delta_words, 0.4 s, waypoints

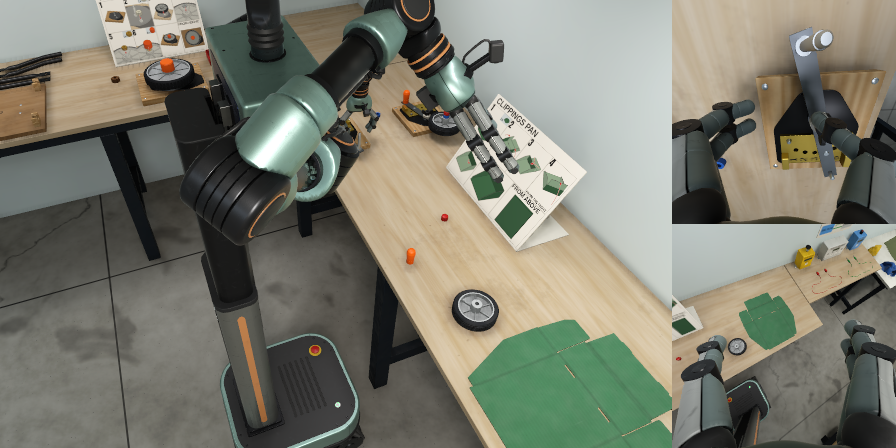R 231 463 617, 64 73 -22, -12 -19 -97, 126, tips 0 -75 146, 12 74 147, -12 74 147. L 76 1105 1560, 0 100 0, -96 0 -27, 60, tips 0 38 141, 12 -38 140, -12 -38 140. Base. Camera 2032, 0 71 70, 100 0 0

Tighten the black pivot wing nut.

R away 1 tipaway 0 L left 40 up 13 away 6 tipaway 0 close 20t500491488i500510490m500511490 B500500500
